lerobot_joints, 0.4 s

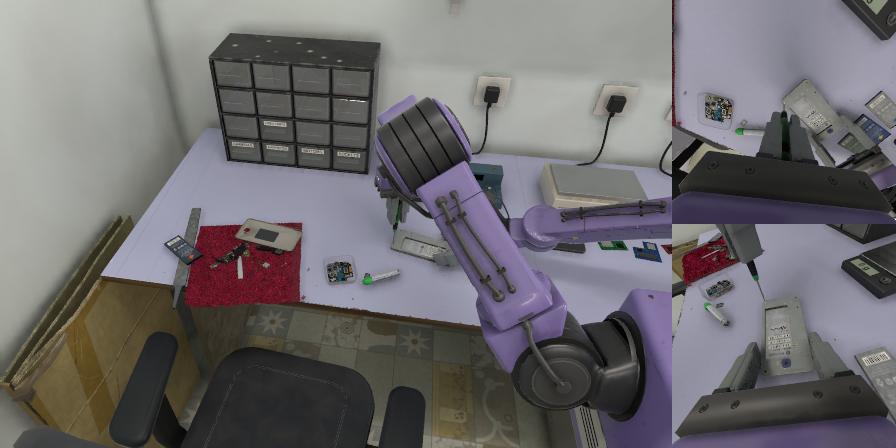R joints 101 -24 50 60 6 -8 119, 487 331 20, 18 81 -56, 98 -22 0, 68. L joints 157 37 -5 96 -19 -69 -138, 485 443 98, 0 0 -100, 38 -92 0, 13. Torso joints 596. Camera -282 448 756, 73 12 -67, 16 -99 0
{"right_j1.pos": 100.8, "right_j2.pos": -23.6, "right_j3.pos": 50.4, "right_j4.pos": 59.9, "right_j5.pos": 5.8, "right_j6.pos": -8.2, "right_j7.pos": 119.0, "right_grip.pos": 73, "left_j1.pos": 156.8, "left_j2.pos": 37.3, "left_j3.pos": -4.8, "left_j4.pos": 96.3, "left_j5.pos": -18.8, "left_j6.pos": -69.3, "left_j7.pos": -138.2, "left_grip.pos": 13, "t1.pos": 596.0}

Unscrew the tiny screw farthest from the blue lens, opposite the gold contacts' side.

{"right_j1.pos": 100.7, "right_j2.pos": -23.7, "right_j3.pos": 50.3, "right_j4.pos": 59.6, "right_j5.pos": 5.8, "right_j6.pos": -8.3, "right_j7.pos": 119.1, "right_grip.pos": 63, "left_j1.pos": 154.9, "left_j2.pos": 30.2, "left_j3.pos": -9.7, "left_j4.pos": 96.1, "left_j5.pos": -10.1, "left_j6.pos": -64.7, "left_j7.pos": -115.9, "left_grip.pos": 0, "t1.pos": 596.0}
